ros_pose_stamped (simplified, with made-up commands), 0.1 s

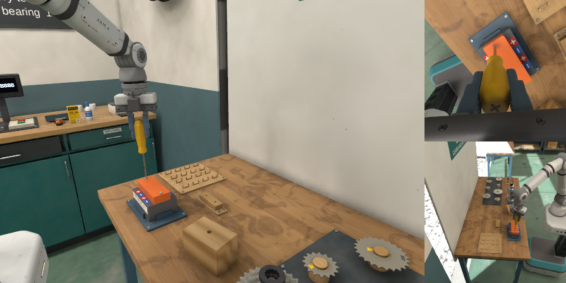R 433 346 230, 0 -1 -100, 94 -33 0, 27. Camera 319 -433 446, 39 87 -31, 91 -42 -3
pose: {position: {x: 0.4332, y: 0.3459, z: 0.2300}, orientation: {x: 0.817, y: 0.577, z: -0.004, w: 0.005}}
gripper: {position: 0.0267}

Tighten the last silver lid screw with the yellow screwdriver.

pose: {position: {x: 0.4336, y: 0.3449, z: 0.2278}, orientation: {x: 0.941, y: 0.338, z: -0.009, w: 0.002}}
gripper: {position: 0.0002}
